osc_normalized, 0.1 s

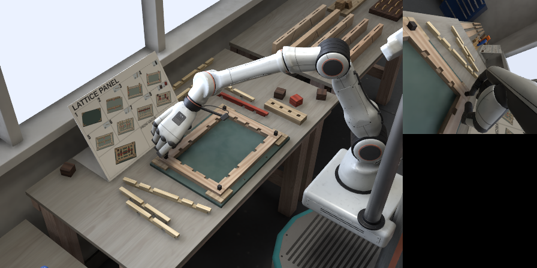R 623 400 36, 37 2 -93, -4 100 1, 9, tips 24 45 155, 25 88 156, 9 62 105, -14 57 94, -30 55 85. Base. Camera -312 1368 1318, 47 -58 -67, -78 -63 0

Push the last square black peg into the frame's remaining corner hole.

[-0.001, 0.001, 0.011, 0.000, 0.000, 0.000, 0.87, 0.000, 0.000, 0.000, 0.000, 0.000, 0.000, 0.000, 0.000, 0.000, 0.000, 0.000, 0.000, 0.000, 0.000, 0.000, 0.000, 0.000, 0.000]
